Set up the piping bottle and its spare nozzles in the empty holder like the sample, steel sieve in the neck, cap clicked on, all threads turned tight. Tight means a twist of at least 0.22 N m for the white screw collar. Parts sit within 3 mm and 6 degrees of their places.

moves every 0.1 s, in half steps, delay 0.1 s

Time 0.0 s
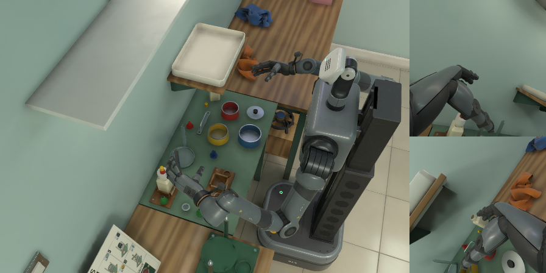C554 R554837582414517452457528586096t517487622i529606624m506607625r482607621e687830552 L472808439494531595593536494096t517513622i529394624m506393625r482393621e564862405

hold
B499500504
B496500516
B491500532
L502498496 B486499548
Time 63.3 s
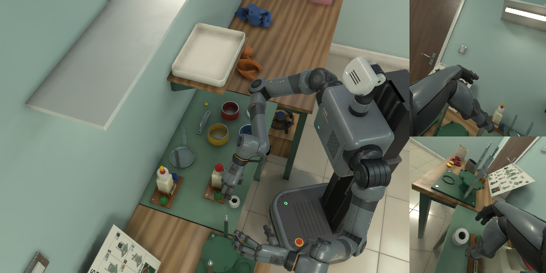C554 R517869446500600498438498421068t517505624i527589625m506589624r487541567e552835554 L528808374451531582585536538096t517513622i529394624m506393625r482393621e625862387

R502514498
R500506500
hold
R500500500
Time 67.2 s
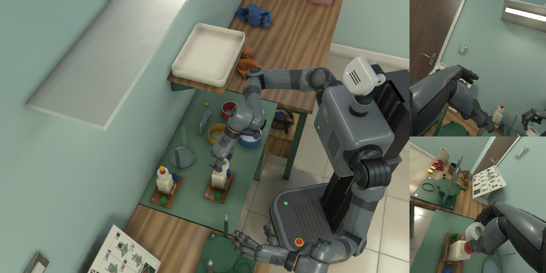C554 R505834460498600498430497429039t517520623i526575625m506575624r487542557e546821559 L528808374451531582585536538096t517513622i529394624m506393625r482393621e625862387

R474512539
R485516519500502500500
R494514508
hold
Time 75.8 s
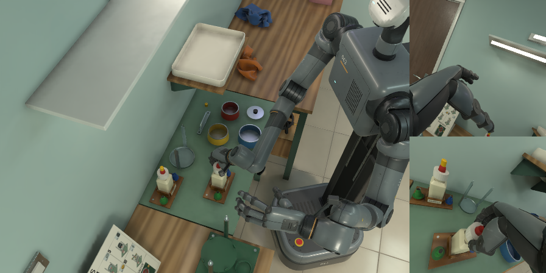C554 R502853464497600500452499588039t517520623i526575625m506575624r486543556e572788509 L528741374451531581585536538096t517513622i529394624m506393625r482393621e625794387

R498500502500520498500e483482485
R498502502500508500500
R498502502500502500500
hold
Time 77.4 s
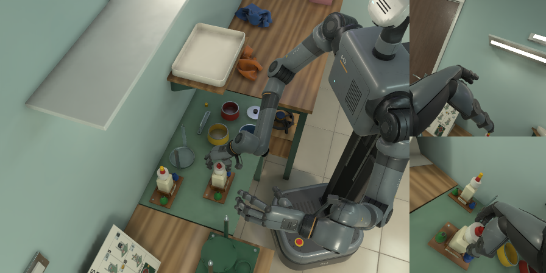C554 R502853465505600499401505511058t517510624i527583625m506584624r487540563e566787544 L528741375451531582585536537096t517513622i529394623m506393625r482393621e625794387

R500500498500394496500r500500503e465448566
R498500500500394494500
R498498502502396494500
R498498500502402496500
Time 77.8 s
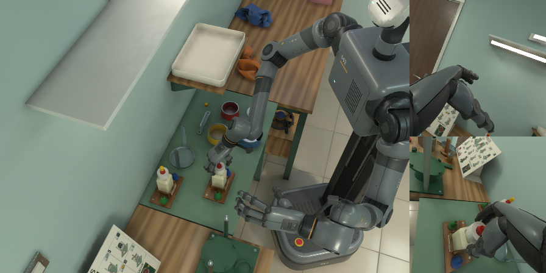C554 R503854465507600506422509438058t517510624i527584625m506584624r487540566e557774554 L528741374451531582585536538096t517513622i529394624m506393625r482393621e625794387

R498498500502410498500
R496498500502416498500
R496496500504420498500
R496496498504422498500
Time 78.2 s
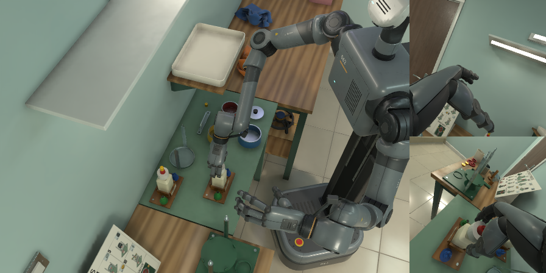C554 R503854465503599511469511405058t517510624i527584625m506584624r487540567e548762552 L528741374451531581585536538096t517513622i529394624m506393625r482393621e625794387

R500496496504416498500
R500496496502408500500
R500496496502402500500
R502498496504400500500
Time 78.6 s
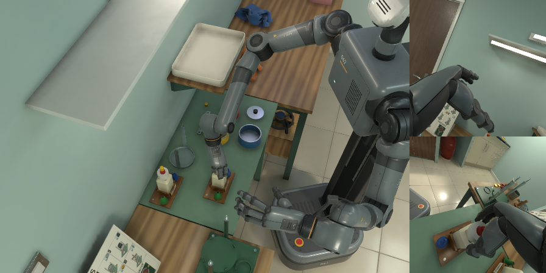C554 R502853465493599513539515409058t517510624i527584625m506584624r487540567e543760537 L528741374451531581585536538096t517513622i529394624m506393625r482393621e625794387

R502498496504396502500
R502496498504394504500e503494404
R502498500504396506500
R500498502504396506500
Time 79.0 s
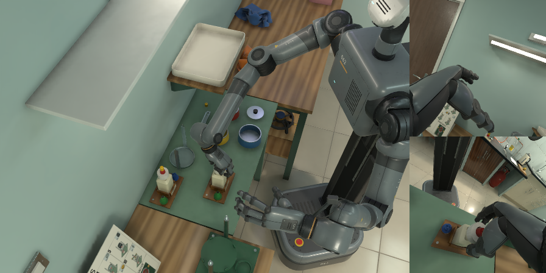C554 R502853465484598507587517454058t517510624i527584625m506584624r487540567e544761522 L527741374451531581585536538096t517513622i529394624m506393625r482393621e625794387

R500498502502396506500
R500498502502398506500e504490468
R500498504502420504500
R500498502502450502500
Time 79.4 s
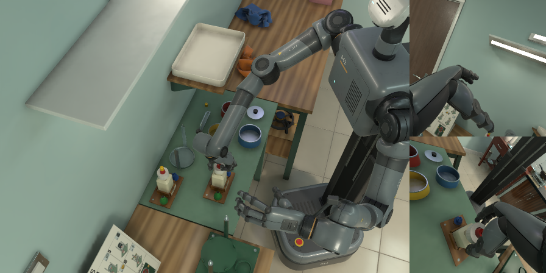C554 R502853465479597491591522535058t517510624i527584625m506584624r487540567e546759511 L528741374451531582585536538096t517513622i529394624m506393625r482393621e625794387

R498500502500476502500
R500500500500490502500
R500500500500498500500
hold
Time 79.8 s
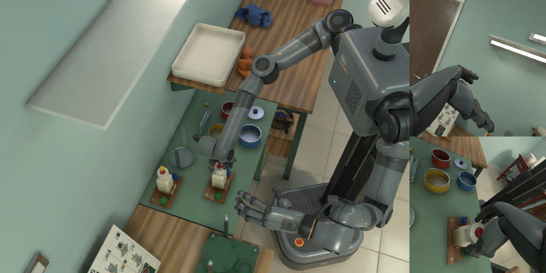C554 R502853465480597488584523550058t517510624i527584625m506584624r487540567e546759511 L528741374451531582585536538096t517513622i529394624m506393625r482393621e625794387

hold
hold
R500498500t500504500i500496500m500496500
R500496500500502500500t500510500i499491500m500491500
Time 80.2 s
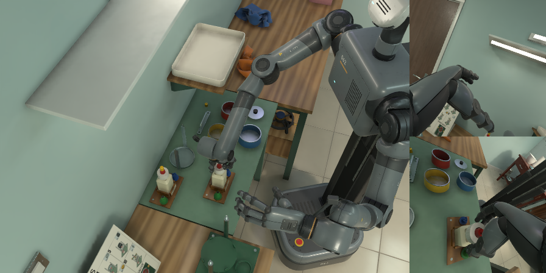C554 R502853465481597488584523549057t517510624i527583625m506584624r487540567e546759511 L528741374451531582585536538096t517513622i529394624m506393625r482393621e625794387

R500498500500504500500t500512500i499488500m500488500
R500500500500506500500t500511500i499489500m500488500
R500500500500514500500t500501500i500500499m500501500
R500500500500528500500t501510498i500498499m500500499r500500498
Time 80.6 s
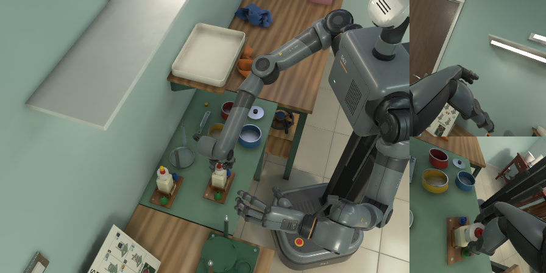C554 R502853465480597489587523544042t517516624i526575625m506575625r487540567e546759511 L528741374451531582585536538096t517513622i529394624m506393625r482393621e625794387

R500500498500558500500t502518497i500495499m500496498r500500497
R502500498500586500500t501517497i499492499m500493498
R502500498500600500500t502519496i499488498m500489497r500500497e490500544
R500500498500602500500i499487498r500500497
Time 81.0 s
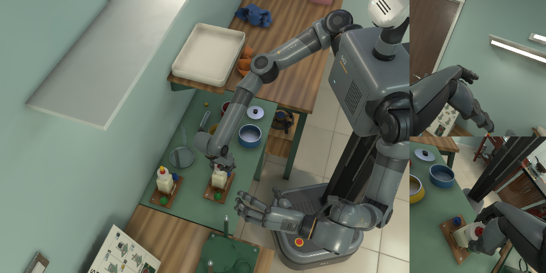C554 R502853465477597502597523491040t516519623i526576625m506576624r487540563e545760516 L528741374451531582585536538096t517513622i529394624m506393625r482393621e625794387

R498500498500602500500
R498500498498602500500i499488498m500490498r500500497e492498574
R498500498498604502500
R498500500500604500500
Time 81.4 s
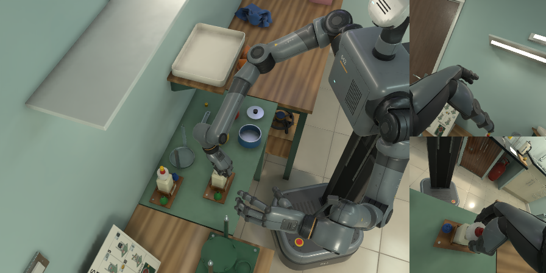C554 R502853464485597517563522426040t516519623i526576625m506576624r487540560e543760531 L528741374451531582585536538096t517513622i529394624m506393625r482393621e625794387

R498500500500602500500r500501498e499490564
R498502500500598500500
R498502502500594502500
R498502502500592502500r500501498e512508545
